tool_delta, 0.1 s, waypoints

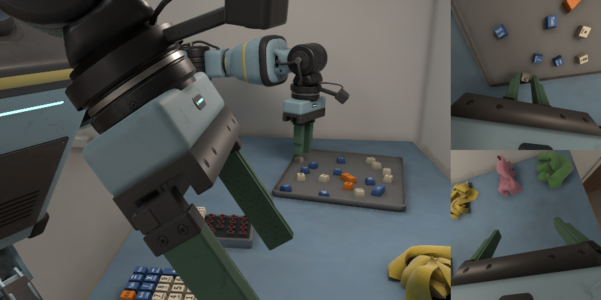R 26 153 261, 56 83 -9, -15 -1 -99, 110. L 182 325 1107, 0 100 0, -64 0 -77, 23. Base. Camera 363, 0 28 96, 100 -1 0

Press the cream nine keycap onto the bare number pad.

R500500500501500500500 L501501501499500502500 B499500500
